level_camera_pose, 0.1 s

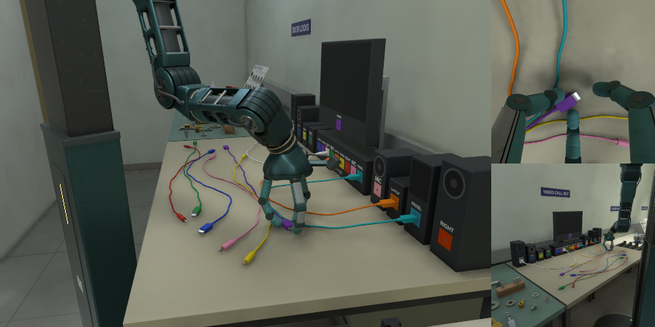R 81 339 668, 3 99 -13, -72 -7 -69, 39, tips 0 -22 153, 34 19 153, -20 12 153. Base. Camera 1210, -1 30 95, 100 3 0
R520585417503599487428493431039t500500500i500500500m500500500 B500500500

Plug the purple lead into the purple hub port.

R520586418503599487428493431040
